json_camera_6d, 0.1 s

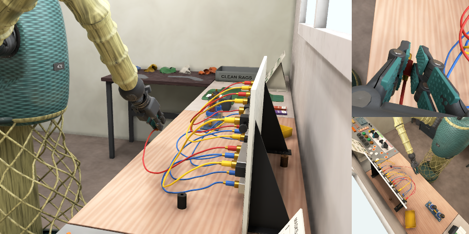R -67 21 1368, 34 51 79, 87 14 -47, 13. Camera 527, 0 -96 -27
{"arm": {"position": [-0.067, 0.021, 1.368], "rotation": [0.349, -0.851, 0.393, 0.872, 0.141, -0.469], "gripper": 0.013}}

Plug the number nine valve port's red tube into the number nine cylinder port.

{"arm": {"position": [-0.063, 0.004, 1.323], "rotation": [0.441, -0.832, 0.337, 0.784, 0.174, -0.596], "gripper": 0.000}}
